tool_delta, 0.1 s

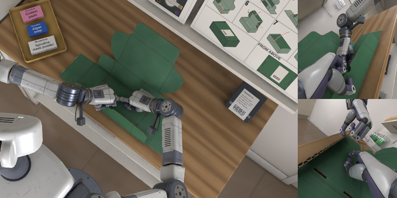R 44 1537 520, -24 96 14, -83 -28 48, 0, tips 32 79 94, 28 116 118, 5 41 64, -10 37 59, -22 38 54. L -44 1473 500, 21 98 5, -95 22 -24, 7, tips 19 -21 108, 21 -42 63, 6 -44 74, -10 -40 66, -21 -39 59. Base. Camera 2385, 7 94 34, 100 -7 0

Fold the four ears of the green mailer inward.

R501494509505500499500t500500500i500481506m500499501r500500501l501500500 L485484512499500500497t498497499i500500500m500500500r500500500l500500501 B500500500
